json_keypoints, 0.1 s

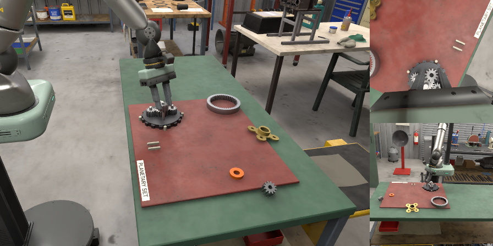R 533 -139 89, 16 -29 -94, -87 -49 0, 32. Camera 401 -926 525, 21 82 -54, 97 -23 4
{"arm": {"points": [513.9, -104.3, 202.3, 555.5, -126.1, 88.8, 509.9, -151.7, 89.0]}}

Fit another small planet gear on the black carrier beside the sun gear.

{"arm": {"points": [514.0, -105.3, 197.4, 541.5, -135.0, 84.0, 524.0, -144.8, 84.1]}}
